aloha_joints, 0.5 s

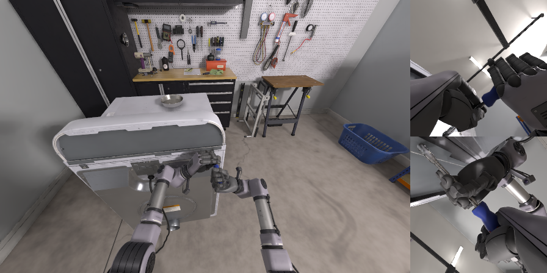R joints 33 0 67 134 -91 94, 553 -50 968, -14 16 98, -3 99 -17, 0, tips 20 63 108, 21 40 63, 5 37 64, -11 34 59, -27 38 52. L joints 46 -4 47 122 -77 -95, 637 -57 903, 18 -98 -3, 0 3 -100, 0, tips 14 -46 122, 21 -51 125, 5 -46 123, -11 -48 122, -30 -55 109. Torso joints 262. Base. Head 0 40. Camera 243 -1 1385, 76 0 -64, 0 -100 0
[0.809, -0.076, 0.819, 2.135, -1.350, -1.663, 0.00, 0.014, -0.046, 0.122, 0.021, -0.051, 0.125, 0.005, -0.046, 0.123, -0.011, -0.048, 0.122, -0.030, -0.055, 0.109, 0.582, 0.007, 1.166, 2.345, -1.583, 1.639, 0.00, 0.020, 0.063, 0.108, 0.021, 0.040, 0.063, 0.005, 0.037, 0.064, -0.011, 0.034, 0.059, -0.027, 0.038, 0.052, 0.262, 0.000, 0.000, 0.000, 0.001, 0.698]

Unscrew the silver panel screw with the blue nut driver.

[0.820, -0.061, 0.811, 2.143, -1.353, -1.655, 0.00, 0.021, -0.082, 0.099, 0.019, -0.028, 0.112, 0.005, -0.038, 0.118, -0.011, -0.042, 0.119, -0.030, -0.052, 0.109, 0.703, -0.037, 1.514, 1.432, -1.881, 1.969, 0.00, 0.026, 0.084, 0.089, 0.022, 0.045, 0.063, 0.005, 0.044, 0.067, -0.011, 0.039, 0.058, -0.027, 0.035, 0.059, 0.263, 0.000, 0.000, 0.000, 0.001, 0.699]
